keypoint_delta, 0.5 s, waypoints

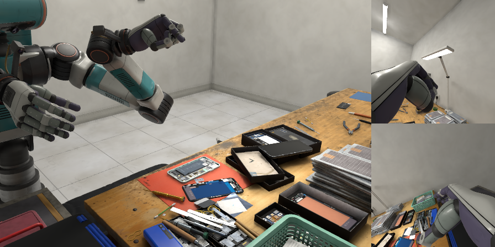R -227 223 596, 88 43 18, 24 -10 -97, 93, tips 15 -10 122, 21 103 119, 4 105 123, -13 105 119, -28 101 98. L -11 100 766, 77 30 -56, -57 71 -42, 0, tips 21 -45 80, 18 -50 119, 6 -37 87, -9 -32 78, -19 -32 71. Camera 474, 0 38 93, 100 -1 0

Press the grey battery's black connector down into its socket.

R500501500 L554660457422615550434622533t500500501i500501500m500500500r500500500l500500500
